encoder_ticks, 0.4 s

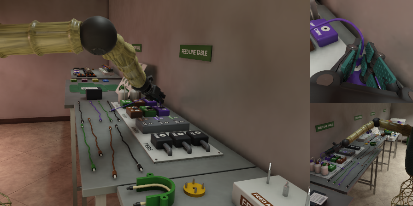R joints 99 37 58 88 20 20 -91, 1010 -124 92, 80 38 -46, 43 -90 1, 12. Torso joints 622. Camera 214 -1279 378, 54 82 -22, 84 -54 4
3179,2464,2711,3052,2277,2276,1009,12,622

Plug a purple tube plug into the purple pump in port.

3193,2458,2687,3054,2302,2269,1006,10,622
